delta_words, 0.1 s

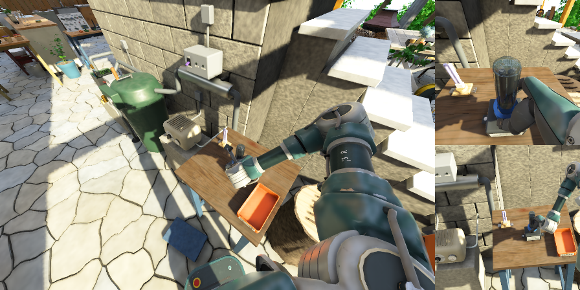R 102 601 412, -28 83 49, 87 1 49, 49, tips 14 14 124, 24 77 126, 6 79 125, -10 43 56, -22 42 51. Base. Camera 689, 0 75 66, 100 0 0

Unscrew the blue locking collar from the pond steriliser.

R down 2 tipaway 0 open 3t500499500i500502500m500501500r500499500l500500500 B500500500
